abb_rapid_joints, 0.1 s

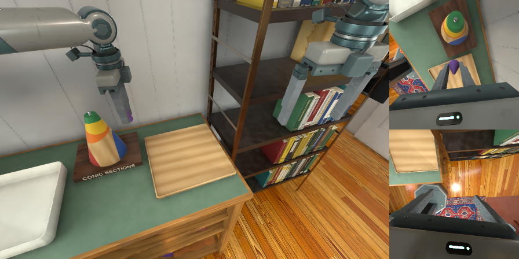R joints 121 63 -91 122 -64 105 -118, 466 -338 309, 0 -1 -100, 0 -100 1, 128. L joints 112 30 -104 93 108 -85 149, 653 142 218, 0 0 -100, 100 -3 0, 33. Torso joints 624. Base. Camera 165 -13 577, 73 -10 -67, -14 -99 0
T_ROB_R: MoveAbsJ [121.2,63.2,-90.6,122.1,-64.3,104.8,-117.6], vmax, fine, tool0;
T_ROB_R: g_MoveTo 128.0;
T_ROB_L: MoveAbsJ [112.3,29.6,-104.1,93.4,108.1,-85.4,149.2], vmax, fine, tool0;
T_ROB_L: g_MoveTo 32.8;
Set_torso [624.0];
Set_base [0.0,0.0,0.0];

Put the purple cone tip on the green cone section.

T_ROB_L: MoveAbsJ [115.7,34.2,-104.9,90.2,110.1,-89.1,157.5], vmax, fine, tool0;
T_ROB_L: g_MoveTo 30.1;
Set_base [0.0,-0.1,0.0];
